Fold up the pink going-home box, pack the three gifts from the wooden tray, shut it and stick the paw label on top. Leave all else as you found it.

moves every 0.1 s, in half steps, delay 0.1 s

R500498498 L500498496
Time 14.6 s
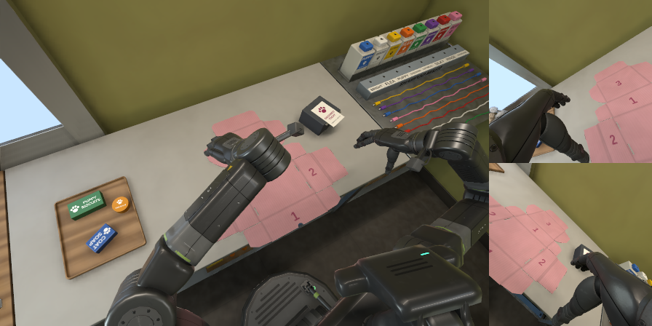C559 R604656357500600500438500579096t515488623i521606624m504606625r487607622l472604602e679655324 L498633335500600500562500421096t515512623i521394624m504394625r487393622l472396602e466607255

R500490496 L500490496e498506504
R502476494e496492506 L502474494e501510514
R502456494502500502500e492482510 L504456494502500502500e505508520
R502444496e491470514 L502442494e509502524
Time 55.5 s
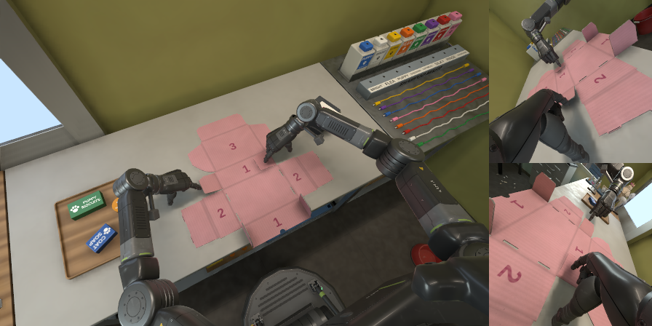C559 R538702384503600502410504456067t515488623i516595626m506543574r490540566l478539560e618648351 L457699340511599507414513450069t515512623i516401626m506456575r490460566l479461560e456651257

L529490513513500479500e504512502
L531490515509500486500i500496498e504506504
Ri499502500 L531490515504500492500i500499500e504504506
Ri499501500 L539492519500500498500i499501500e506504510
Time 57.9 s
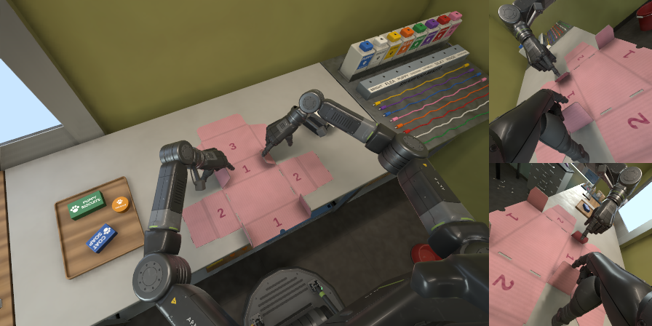C559 R536690384501600501410501456070t515488623i515602625m506543574r490540566l478539560e618643352 L484690356499600500414500450072t515512623i515394624m506456575r490460566l479461560e462645269

hold
hold
L500498496
hold
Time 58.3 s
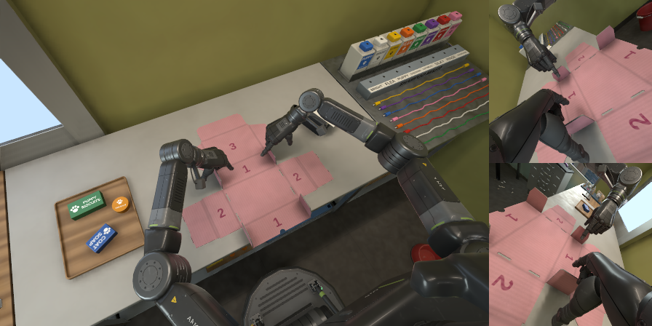C559 R536690384501600501410501456071t515488623i515604624m506543574r490540566l478539560e618643352 L484690356499600500414500450070t515512623i515399625m506456575r490460566l479461560e462645270

hold
hold
hold
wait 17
R496498500500498502500t500506501i500498500 L521496465
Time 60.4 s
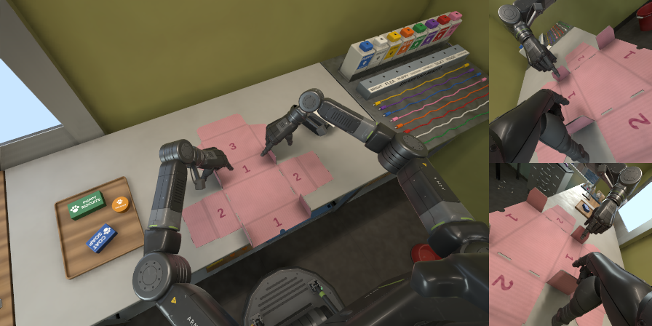C559 R536690384501600501410501456071t515488623i515604624m506543574r490540566l478539560e618643352 L484690356499600500414500450070t515512623i515399625m506456575r490460566l479461560e462645269

R492500502t500512501i500493501 L544494434500500498500
R488500502500498502500t500515501i500489501 L563498422
R488500502500496500500t500513500i500492499 L574502439
R490500504t500512500 L587512469498502500500e502510496
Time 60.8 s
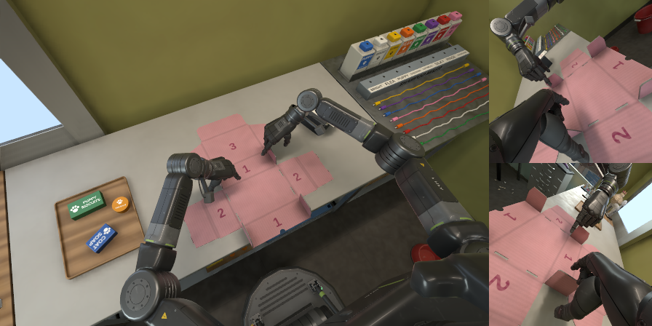C559 R534690385500600500411500455052t515501624i515592627m506543574r490540566l478539560e616643352 L492689345500600501414500450070t515512623i515399625m506456575r490460566l479461560e457648261

R490500506498496500500t500513500i500494499 L596522496498504502500e519508523
Rt500513500i500489500 L603524512498506502500
Rt500511500i500487500 L597528512498504502500
Rt500509500i500488500 L574534507
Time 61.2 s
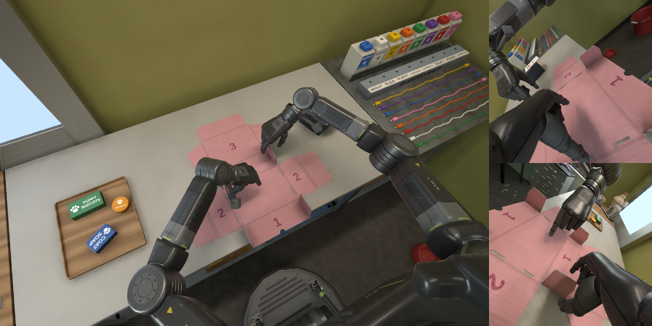C559 R532691386500600499412500453031t515517624i515582625m506543574r490540566l478539560e611643351 L511694344499600499412498452070t515512623i515399625m506456575r490460566l479461560e459650263

Rt500508500i500488500 L550542502
Rt500508500i500488500 L524542499
Rt500503500i500494500 L508536500
Rt501507498i501492498m500500499r500500499l501500499 L500528500
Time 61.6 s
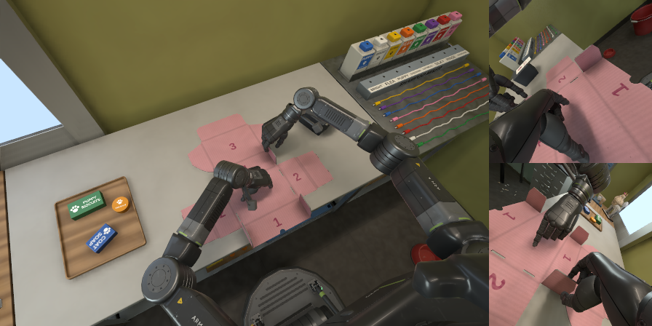C559 R533690386500600499412500453014t515527624i515567625m506543574r490540566l478539560e611643351 L519702345498600499412498452070t515512623i515399625m506456575r490460566l479461560e464654267

Rt500501500i500498500m500501500r500501500l501500500 L500524498
Rt500503500i500497500 L500516498500502502500
Rm500500501 Li500495498
Rt500506498i501493498m500499500l500500499 Li500494498
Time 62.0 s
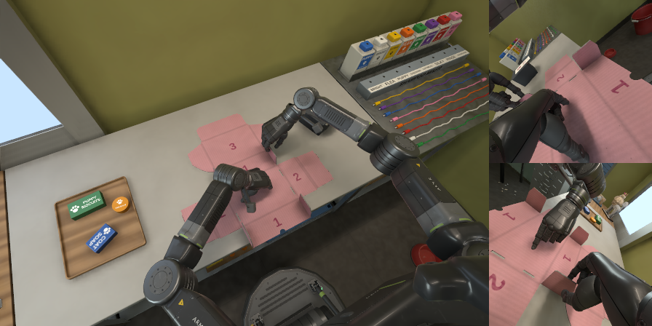C559 R532690385500600500412500453009t515530624i515564625m506544574r490541566l479539560e611643351 L520704345499600500412500453070t515512623i515398625m506456575r490460566l479461560e465656267

R500500500t501517495i502483495m500500497r500500497l500500497 Li500493498
Rt500501500i499500500m499500500r500499500l500500499 L500514496i500493497
Rt500505499i500496499m500500499r500500499l500500499
Rt499491503i498508503m500500502r500500502l500500502 Li500493497
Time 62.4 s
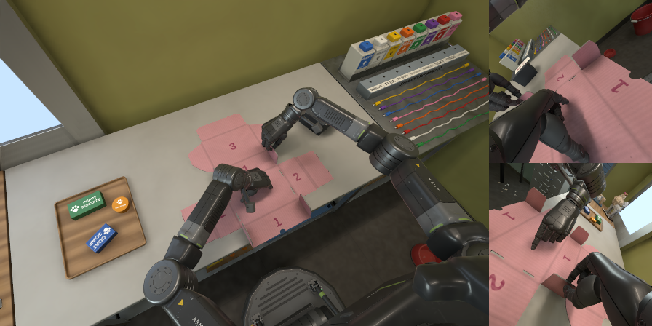C559 R532690385500600499412500453000t516537622i516556623m506544573r490540565l479539558e611643351 L519704345499600500412500453071t515512623i515397624m506456575r490460566l479461560e465657267

Rt500505499i501495499m500500499r500501500l501500500
Rt502517494i503483493m500500497r500500497l500501498 Li500492497
Rt503528487i505473486r500500497l501500497
Rt503524489i505478488m500500497r500500497l501500497 Li500492497
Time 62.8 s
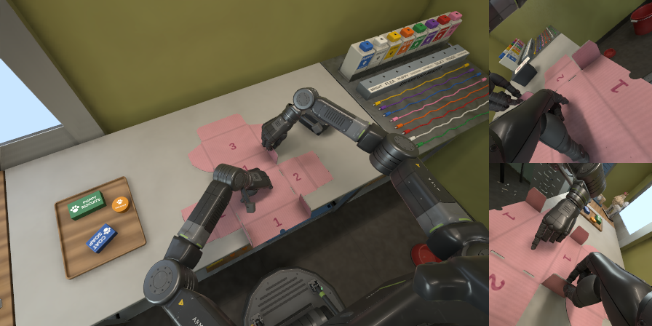C559 R532691386500600500412500453000t516540622i517553623m506544571r490540564l479540557e611643351 L519704345499600500412499453072t515512623i515395624m506456575r490460566l479461560e465657267

R508494496510500506500m500500497r500500497l501501498 Li501495498
R517488485522500511500m500500497l500500498 Lt499499500
R525484477533500517500m500500497r500500497l500500498e602508504 Li501497499
R525484469535500519500m500500497l500500498e602506498
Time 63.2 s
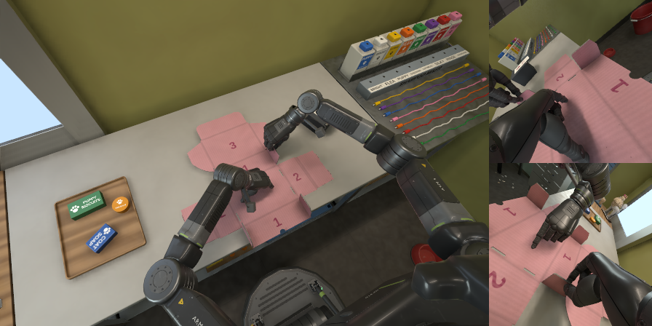C559 R534690385495599509412500453000t516541622i517553623m506544568r490540560l479540554e617644352 L519705345499600500412499453073t515512623i515391623m506456575r490460566l479461560e465656267

R521488467535500519500m500500497r500501497l500501498e590506493 Li500499499
R515488467535500519500t503524489i505477489m500500497l500501498e578504489 Li499500500
R513490467535500519500 Li499501500
R513492467535500519500i505476488m500501498r499501499l500501499 Li498502501
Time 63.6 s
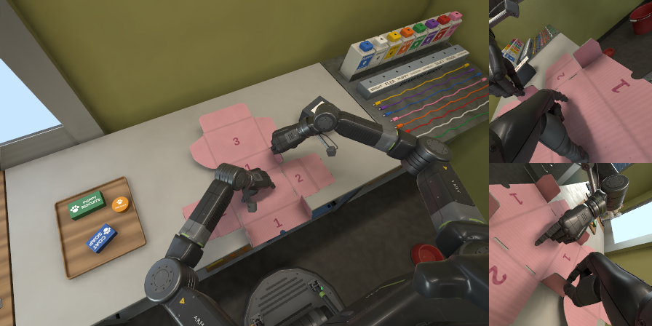C559 R538688380483593532412500453000t516541623i517552624m506544564r490541557l479541552e635645351 L520705345499600499412498453073t514512623i517390622m506456575r490460566l479461560e465657267

R515494465535500519500 Li498503501
R515496465535498519500 Lt500501500
R515498463529498515500t503525488r500501499 Li498504501
R515500463516498509500 Lt501501499i498505501
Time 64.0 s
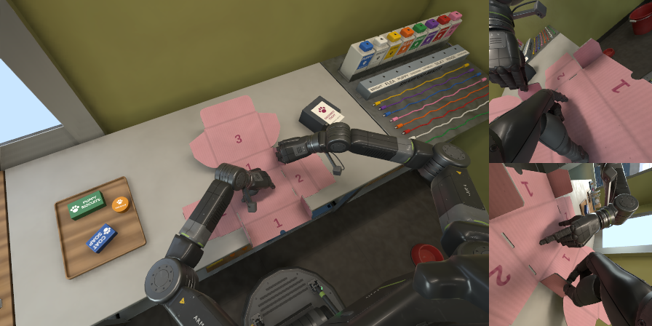C559 R540687375472580553412500453000t515540623i517552624m506545563r490542557l478542551e648646347 L520705345499600499411499454073t514512623i516391622m506456575r490460566l479461560e465657267

R517502461 Li498505502
R517506461496500498500 Li497505502
R517510461488500492500 Li497506502
R517516461484500491500
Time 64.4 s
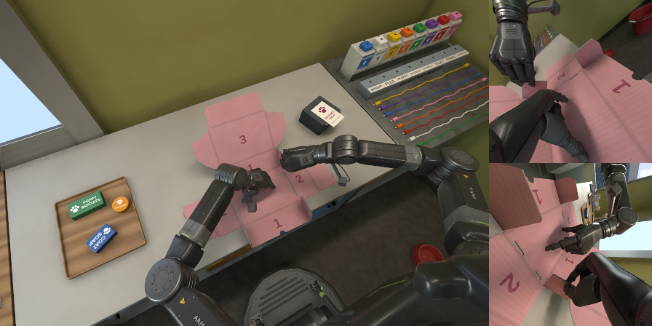C559 R543688369470578555412499453000t515540623i517552624m506545563r490542556l478542551e654648345 L520705345499600500411499454073t515512622i516392623m506456575r490460566l479461560e465657267

R515522463484500491500 Lt501500501i497506502
R515526465486500491500 L492512498t501500501
R507518482480500489500 Li497506502
R496500504469500483500
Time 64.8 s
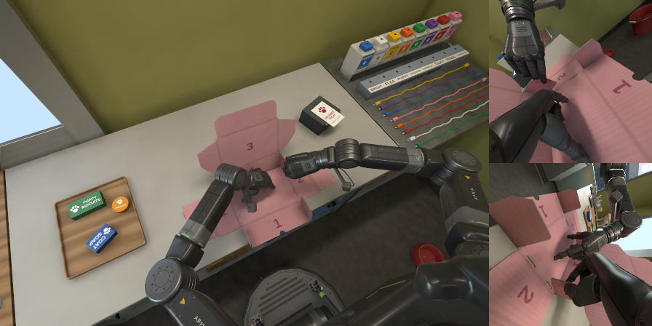C559 R547692363474584548412499453000t514541623i517553624m506545563r490542556l478542551e656648344 L521704345499600500411499454074t515513623i516393623m506456575r490460566l479461560e465657267

R483480529463498479500
R474470543461498477500 Li497507502
R470472551461498477500 Lt502498501
R468478553461500479500
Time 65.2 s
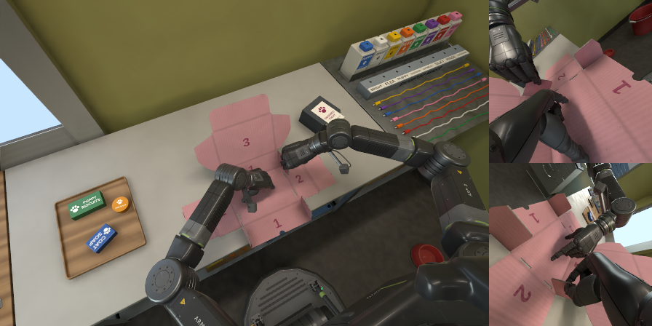C559 R544688368485595526412500453000t515541623i517553624m506545563r490542556l478542551e647645348 L521704345499600500411499454074t515514622i516394624m506456575r490460566l479461560e465657267

R475486539471500485500 Lt502497501i497507502
R487490521
Li497507502
hold
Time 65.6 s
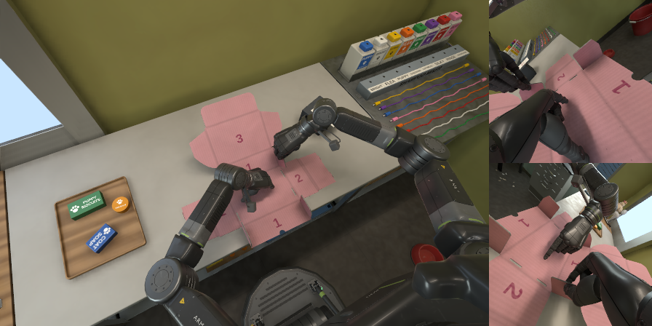C559 R540687374494599510412499453000t515541623i517553624m506545563r490542556l478542551e633644351 L520704346499600500411499454074t515514622i515394623m506456575r490460566l479461560e465657267

Lt502496502
Lt502495502
Rt503517492i503482491
Rt501505498i501495498
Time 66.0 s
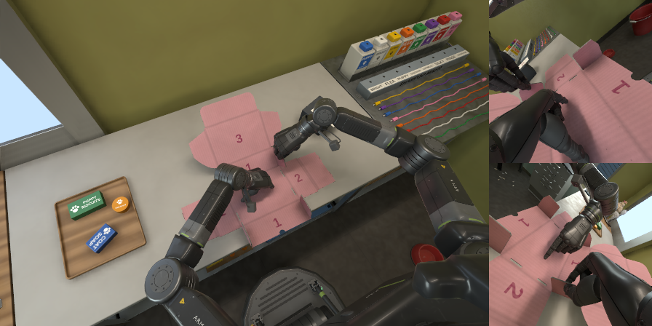C559 R541687374494599511412500453000t515541623i517553624m506545563r490542556l478542551e633644351 L520704346499600500411499454073t515514622i514394623m506456575r490460566l479461560e465657267

Rt500499500i499501500 Lt502495502i499507502
Rt499499500i498501500
Rt499499500i499502500 Lt502494502
R500500498t500498500i500502500 Li500507502
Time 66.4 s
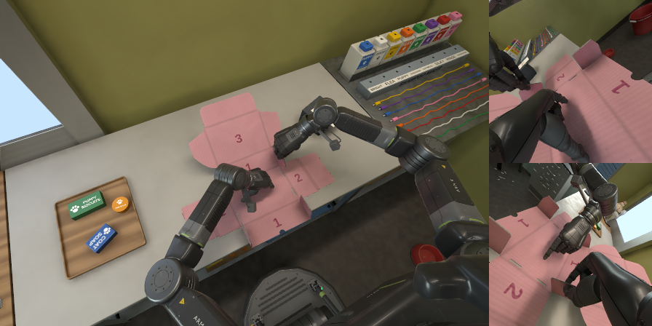C559 R540686374493599511412499453000t515538623i516555625m506545563r490542556l478542551e633643352 L520704345499600500411499454073t515513623i514394623m506456575r490460566l479461560e465657267

Rt500493500i499507500m500500502r500499502l500499501 Li500508503
Rt500488501i499512501m500498504r500499504l501498503
Rm500499504l501498505
Rt500493501i499507501m500499506r500499506l500500504 Li500509503
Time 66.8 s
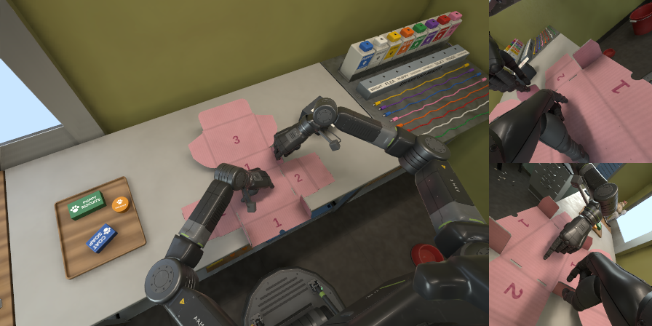C559 R540686374494599511412500453009t515530624i516564625m506544566r490541559l478540553e633643352 L520704346499600500411499454073t515513623i515393623m506456575r490460566l479461560e465657267

Rl500500502 L496512496498498502500
Rm500501504r500499505l500500502
Rm500501503r500500502 Lt503494502
Rm500500502r500500502l500500502
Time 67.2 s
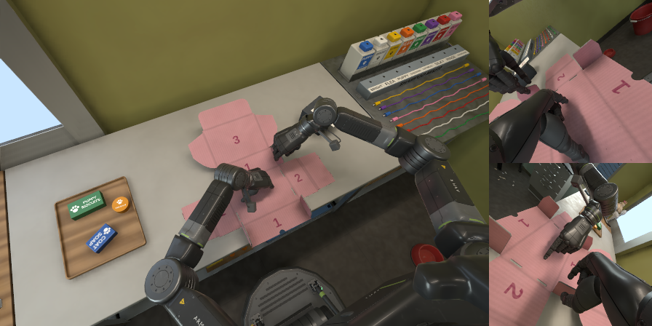C559 R541686374494599511412500453016t515525624i515569626m507544571r490540565l478540557e633644352 L520704346499600500412499453073t515513623i515394624m506456575r490460566l479461560e465657267

R500490498m500500502
R500464498e500478504
R502436494m500500502l501500501e504466506 Li500509503
R509430476 Lt502493502
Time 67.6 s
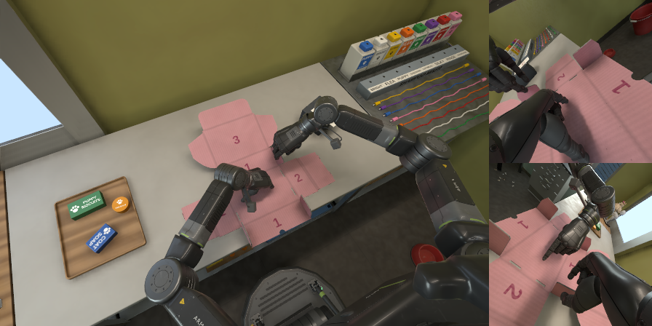C559 R541680374494599511412499453017t515525624i515569626m507544574r490540566l478540559e633640352 L520704346499600500412499453072t515513623i515394624m506456575r490460566l479461560e465657267

R520446451
R531474427l500499501
R539496412500502500500
R542512402
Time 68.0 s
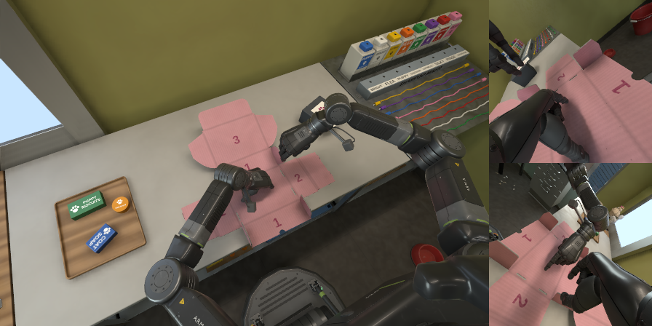C559 R545674364494599511412500453016t515525624i515569626m507544574r490540566l479539560e639638352 L520704346499600500412499453072t515513623i515394624m506456575r490460566l479461560e465657267

R544512400500502500500e565500480
R542512400500502500500e561496480
R542512400500502500500e555496480
R540518400500502500500e549504478
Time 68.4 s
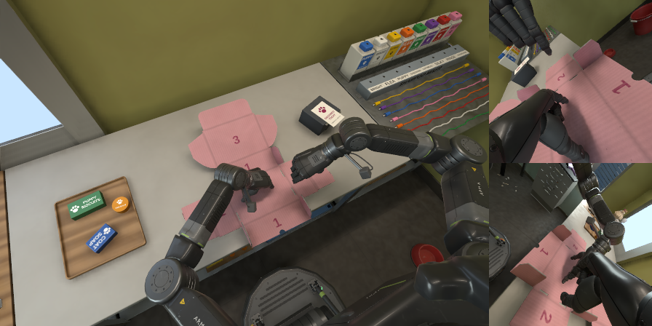C559 R554676345493599512411500455016t515525624i515569626m507544574r490540566l478539560e652638348 L520704346499600500412499453072t515512623i515394624m506456575r490460566l479461560e465657267

R537522411e543502480 Lt502493502
R526538439e529512483
R515554467500500500500
R508558490
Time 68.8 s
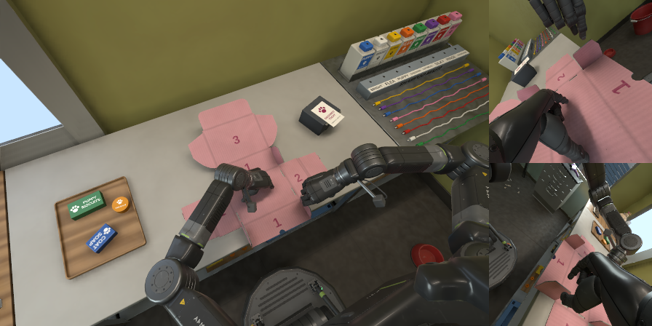C559 R560682330493599513410500456016t515525624i515569626m507544574r490540566l478539560e660639344 L520704346499600500412499453071t515512623i515395624m506456575r490460566l479461560e465657267

R508548502
R506528504
hold
hold
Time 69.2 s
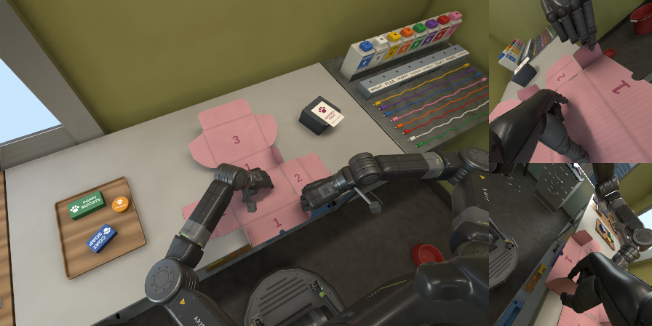C559 R562691330493599513410499456016t515525624i515569626m507544574r490540566l478539560e662643342 L520704346499600500412499453071t515512623i515395624m506456575r490460566l479461560e465657267

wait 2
Lt502494501
R496498500
Lt501494501
Lt501495501
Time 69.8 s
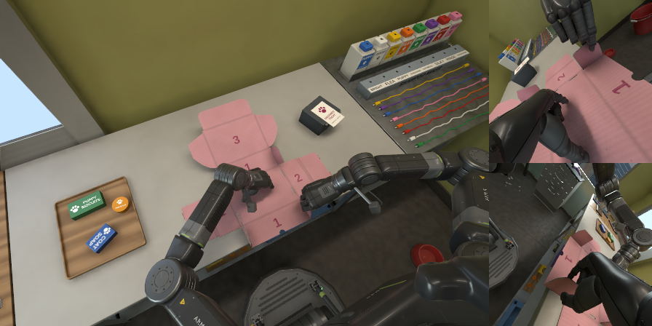C559 R562691330493599513410499456016t515525624i515569626m507544574r490540566l478539560e662643342 L520704346499600500412499453071t516511623i515395624m506456575r490460566l479461560e465657267

Lt501496501
Lt501497500
Li500508502
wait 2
Li500509503
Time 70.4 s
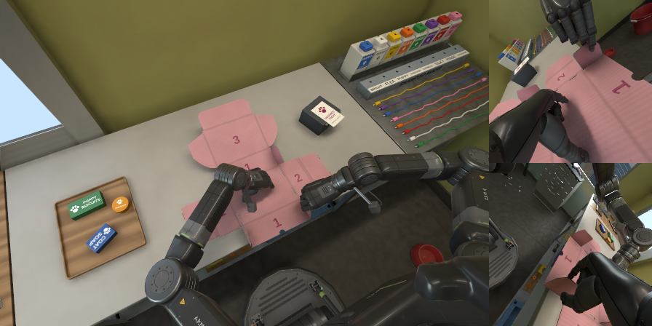C559 R562691330493599513410499456016t515525624i515569626m507544574r490540566l478539560e662643342 L520704346499600500412499453070t516511623i515394623m506456575r490460566l479461560e465657267

hold
Lt500497501
hold
hold
hold
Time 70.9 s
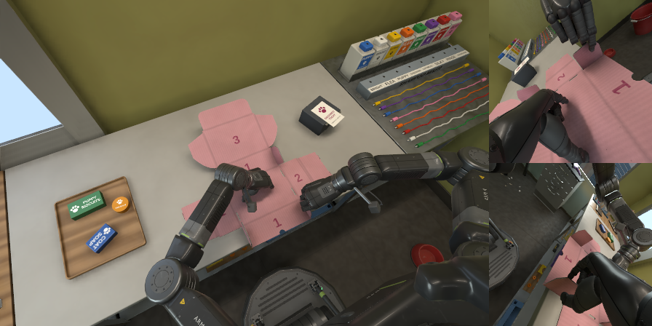C559 R562691330493599513410499456016t515525624i515569626m507544574r490540566l478539560e662643342 L520704346499600500412499453071t516511622i515395624m506456575r490460566l479461560e465657267

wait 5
Li501507502
hold
hold
Li500506502
Li500505502
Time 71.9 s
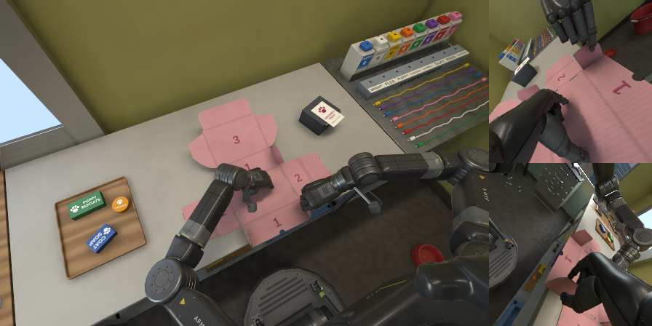C559 R562691330493599513410499456016t515525624i515569626m507544574r490540566l478539560e662643342 L520704346499600500412499453070t516511623i515396624m506456575r490460566l479461560e465657267

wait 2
Li500506502
hold
Lt499498500
hold
Lt499497500
Lt499498500
hold
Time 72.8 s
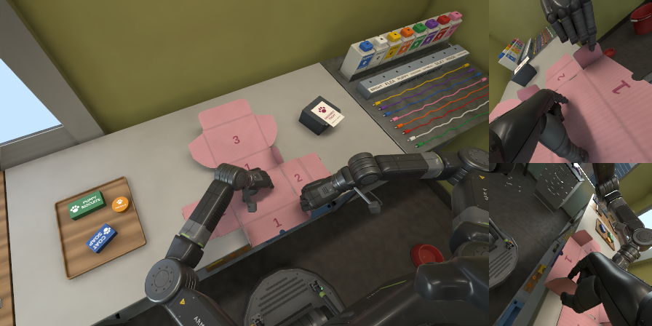C559 R562691330493599513410500456016t515525624i515569626m507544574r490540566l478539560e662643342 L520704346499600500412499453070t515510622i515394624m506456575r490460566l479461560e465657267

hold
Lt500498501
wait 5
Lt500497500
hold
hold
hold
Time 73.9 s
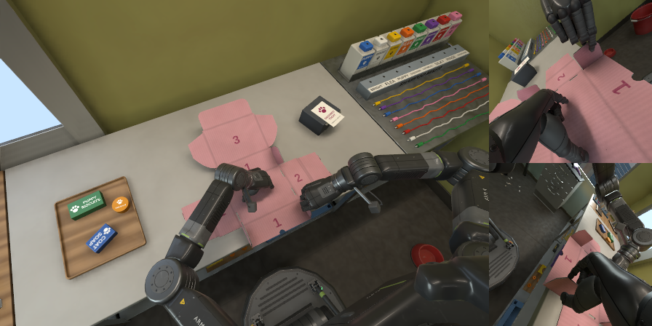C559 R562691330493599513410499456016t515525624i515569626m507544574r490540566l478539560e662643342 L520704346499600500412499453070t515510623i515395624m506456575r490460566l479461560e465657267

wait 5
Rt500503500i500495500
Rt500505500i500493500
Ri501493499
Rt500505500i501493499
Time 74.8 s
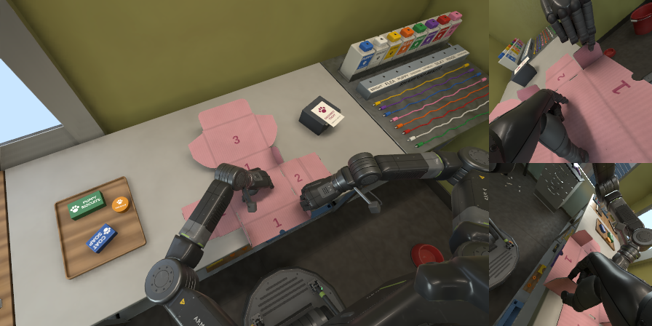C559 R562691330493599513410499456010t515528624i515563626m507544575r490540566l478539560e662643342 L520704346499600500412499453070t515510622i515394624m506456575r490460566l479461560e465657267

Ri501494500
Rt500504500 Li501506501
Rt500504500i500495500
Rt500505500i500494500
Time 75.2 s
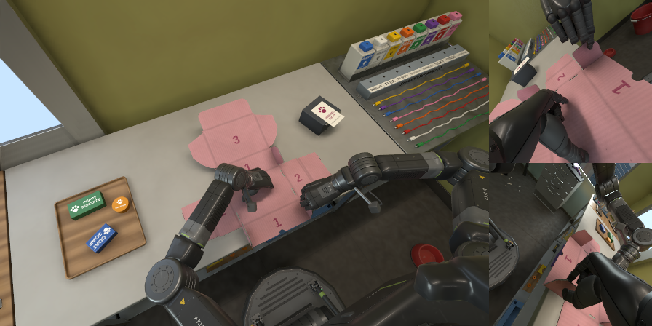C559 R562691330493599513410499456003t515533624i516557626m507544575r490540566l478539560e662643342 L520704346499600500412499453070t515510622i515395624m506456575r490460566l479461560e465657267

Rt500505500i501494500 Li500505501
Rt500505500 Li500504501
R498496502t500505500 Li500503501
R495488518494500496500t501511496i502489496m500500499r500500499l500500499 Li500502500
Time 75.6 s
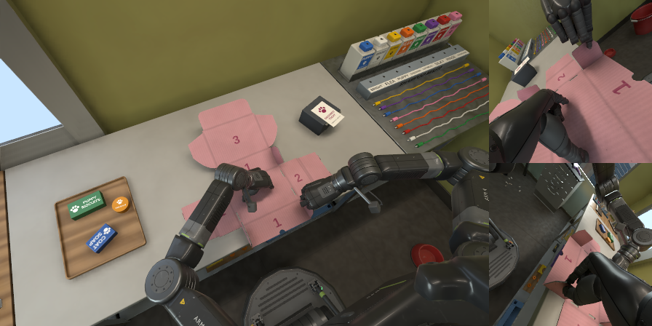C559 R562690330493599513410499456000t515537625i517552626m507544575r490540566l478539560e662643342 L520704346499600500412499453069t515510622i515396624m506456575r490460566l479461560e465657267

R491480536488500494500t503522490i504478490m500500497r500500497l501500497
R484478549484500493500t504531484i506470483 Li500501500
R480482549484500493500i505472484m500500497r500500497l501501497
R476484547486500493500t503532484i506471483m500500497r500500497l501501497 Li502500500
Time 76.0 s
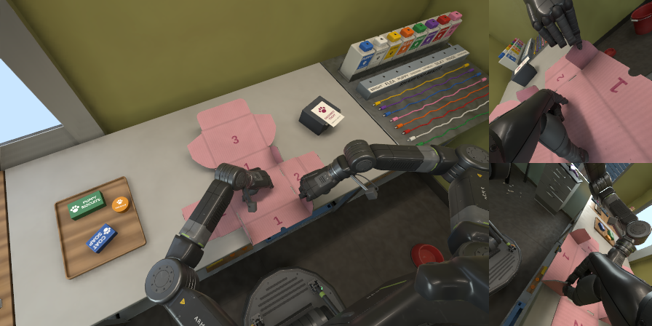C559 R560688336497600504410499455000t516538624i517549625m507544572r490540564l479539557e660642344 L520704346499600500412499453069t515510622i513395624m506456575r490460566l479461560e465657267

R476488545486500493500t503532485m500500497r500500497 Li503499500
R474494545486500493500m500500497r500500497l500500498
R474498545486500493500 Lt500499500i504498499
R476506543488500492500m500500497r500501497l500500498e455500516 Li505498499
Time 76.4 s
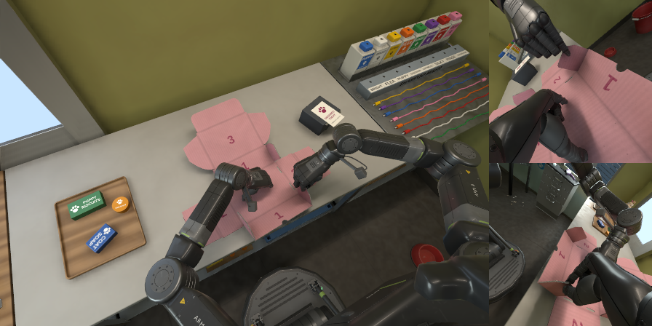C559 R556687344503600493410499455000t515538624i517549625m507544568r490540560l479540554e652643347 L520704346498600500412498452068t514508623i513395623m506456575r490460566l479461560e465656267

R478514543488500492500 Lt501500500
R480524541486500493500i506471484m500500497r500501498l500501498 Li505497499
R479532539486500493500 Li505497499
R483540535486500493500m500501498r499501499 Lt502500501i505497499
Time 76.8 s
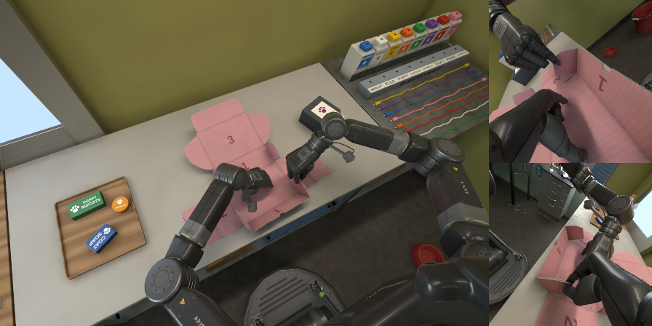C559 R552688352507598483410499455000t515538624i517549625m507544565r490541557l479540552e643643350 L520704346498600500412498452068t514508623i514394623m506456575r490460566l479461560e465656267

R487544529488500492500 L498506492t502500500
R495536514492500494500t505531485m500501499r500501499l500501499 L498468492t502500500i504496498
R500526502 L498424492t502500500e484460505
L490390492504502498500t500503501i500497499
